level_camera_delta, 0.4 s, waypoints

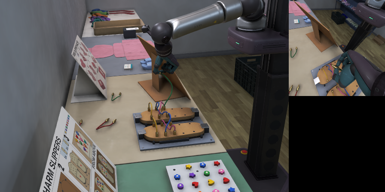R 42 456 1204, -38 91 15, 70 17 69, 1, tips 18 36 106, 19 57 107, 6 45 62, -10 43 56, -22 42 51. Base. Camera 689, -2 42 91, 100 4 0

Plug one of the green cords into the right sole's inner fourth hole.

R498501499500500500499t501506497i501494496m500500500r499500500l501499501 B488497500
